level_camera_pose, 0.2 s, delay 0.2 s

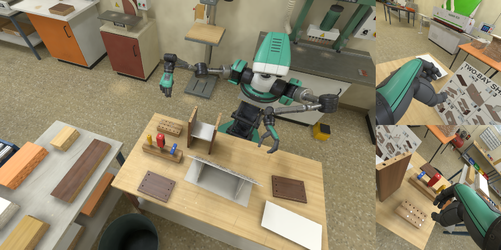R -92 862 900, 1 100 -1, -22 -1 -98, 15, tips 15 31 125, 23 62 125, 7 61 125, -10 40 66, -21 39 60. L 464 932 546, -54 58 -60, -70 9 71, 42, tips 15 -18 124, 21 -75 126, 3 -75 125, -13 -76 122, -28 -78 109. Base. Camera 1209, 2 80 60, 100 -3 0
R477715475501600499478499402015t500500500i500500500m500500500r500500500l500500500 L616733387446558440430509571042t500500500i500500500m500500500r500500500l500500500 B500500500

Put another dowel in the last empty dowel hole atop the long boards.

R471741478500600499472500404016 Lt500501500m500499500r500501500l500501500
